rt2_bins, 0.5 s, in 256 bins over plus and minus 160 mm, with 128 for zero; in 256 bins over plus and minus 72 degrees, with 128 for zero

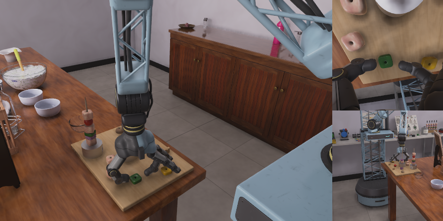R 527 221 29, 0 -1 -100, -22 -98 1, 47, tips 0 -36 158, 30 124 157, 0 34 160, -30 124 157. Camera 0 510 594, 70 -53 -48, -59 -81 2

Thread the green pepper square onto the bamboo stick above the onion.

0 128 128 122 128 128 128 176 128 128 128 128 128 128 128 128 128 128 128 128
